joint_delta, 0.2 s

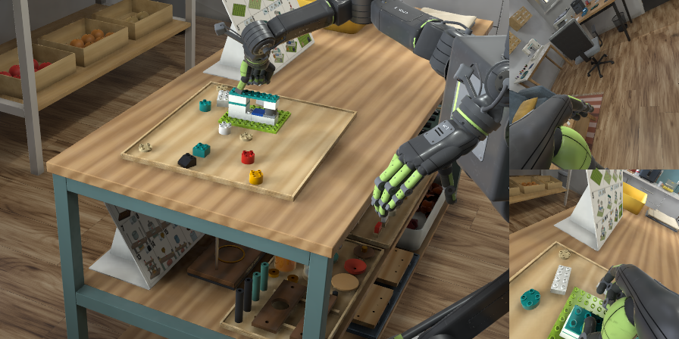R joints 108 69 -119 89 -117 97 -35, 446 -559 81, 24 -12 -96, -50 -86 -2, 23, tips 18 21 105, 16 75 108, 6 43 74, -10 41 66, -21 39 60. L joints 15 100 22 124 97 -84 37, 354 358 293, 0 -1 -100, -100 0 0, 96, tips 15 12 123, 21 -106 124, 4 -106 125, -13 -107 122, -28 -104 102. Torso joints 319. Base. Camera 817 1325 912, -19 -85 -49, -98 19 4

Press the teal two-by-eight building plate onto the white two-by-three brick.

R479464482481485528523503t499497502i500500500m500500500r500500500l500500500 L492511502498504510502500 B500500500
